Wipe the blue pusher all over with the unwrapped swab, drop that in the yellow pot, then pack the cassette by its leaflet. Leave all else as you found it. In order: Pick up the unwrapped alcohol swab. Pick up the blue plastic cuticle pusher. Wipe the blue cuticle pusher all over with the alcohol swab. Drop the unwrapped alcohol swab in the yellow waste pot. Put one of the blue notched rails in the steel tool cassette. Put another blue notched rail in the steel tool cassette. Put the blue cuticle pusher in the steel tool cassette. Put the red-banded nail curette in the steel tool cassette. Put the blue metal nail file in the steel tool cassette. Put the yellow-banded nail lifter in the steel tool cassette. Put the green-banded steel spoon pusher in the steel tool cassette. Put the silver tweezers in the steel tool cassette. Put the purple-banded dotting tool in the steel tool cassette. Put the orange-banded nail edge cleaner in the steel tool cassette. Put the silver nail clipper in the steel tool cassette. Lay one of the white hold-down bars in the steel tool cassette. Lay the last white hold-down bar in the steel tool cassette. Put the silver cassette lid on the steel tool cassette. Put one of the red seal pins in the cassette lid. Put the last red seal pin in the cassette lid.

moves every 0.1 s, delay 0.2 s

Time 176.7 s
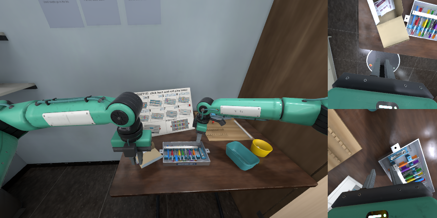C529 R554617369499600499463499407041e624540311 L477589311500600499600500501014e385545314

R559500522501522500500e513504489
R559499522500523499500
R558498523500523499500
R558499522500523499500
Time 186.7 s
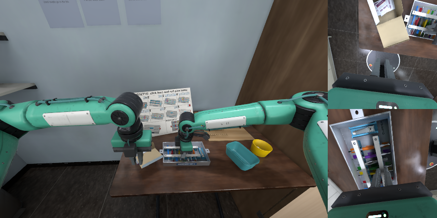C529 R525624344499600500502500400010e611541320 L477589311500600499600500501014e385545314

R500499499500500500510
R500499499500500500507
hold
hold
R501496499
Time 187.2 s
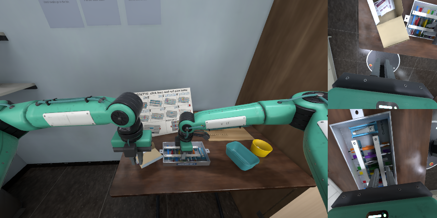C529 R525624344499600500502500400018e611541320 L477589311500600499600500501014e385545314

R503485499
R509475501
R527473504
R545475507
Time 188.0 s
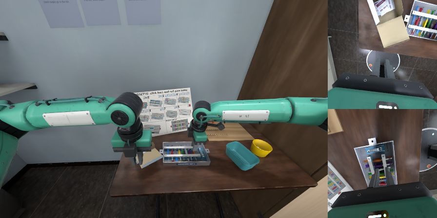C529 R539612347499600500502500400017e625537309 L477589311500600499600500501014e385545314

R537484506
R524490504
R511495502
hold
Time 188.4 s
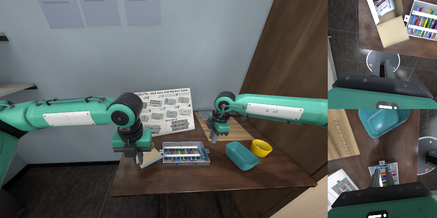C529 R561603351499600500502500400017e638537296 L477589311500600499600500501014e385545315

hold
hold
hold
hold
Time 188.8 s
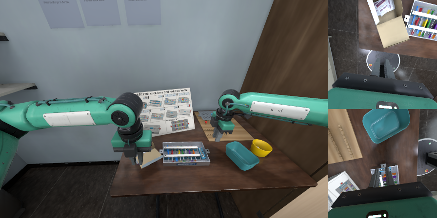C529 R566601352499600500502500400017e639538294 L477589311500600499600500501014e385545315

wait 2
B500500501
B500499508
B499496521
B499493535
B499491548
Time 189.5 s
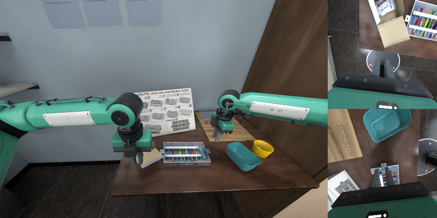C529 R566601352499600500502500400017e639538295 L477589311500600499600500501014e385545315

B498490558
B498488567
R499499498 B498487573
B498487576
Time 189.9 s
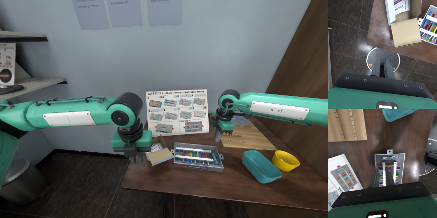C529 R566602352499600500502500400017e640538291 L477589311500600499600500501014e387545317

B498487575
B498487572
B498488566
R500499499 B499490558
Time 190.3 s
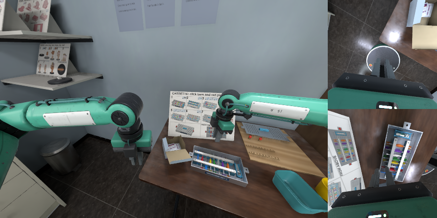C529 R566602352499600500502500400017e639538294 L477589311500600499600500501014e385545315

B499492547
B499494534
B499496520
hold
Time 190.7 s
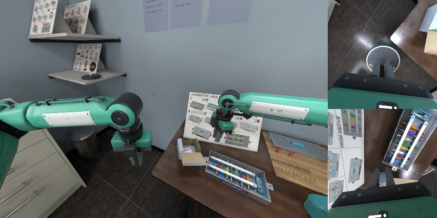C529 R566602352499600500502500400017e640538293 L477589311500600499600500501014e386545316

hold
hold
hold
R511500499500501500524
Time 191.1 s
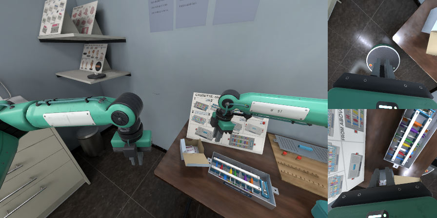C529 R566602352499600500502500400017e639538294 L477589311500600499600500501014e385545315

R525502498500503500500
R541504497500505500500
R552505497500506500500
R561506497500507500500e523514465
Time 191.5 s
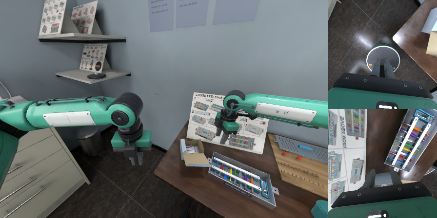C529 R573602351499600500499500400041e642539291 L477589311500600499600500501014e385545314

R565507497500508499500e521513464
R566506497500508499500
R566506498500508499500
R566507497500508499500
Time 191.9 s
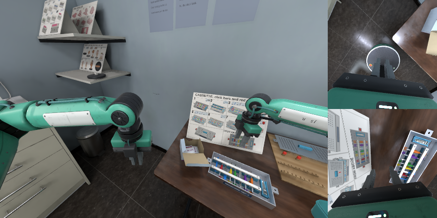C529 R596605351499600500490500400041e652546276 L477589311500600499600500501014e385545315

R566507497500508499500
R566506497500508499500
R566506497500508499500
R566506498501508499500e503504486
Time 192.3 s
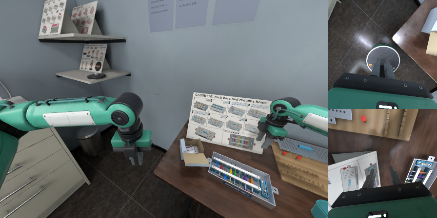C529 R628609350499600499477499403041e658553263 L477589311500600499600500501014e385545315

R566506499501508499500
R566505501501508499500
R566506503500508499500
R565506509500508499500
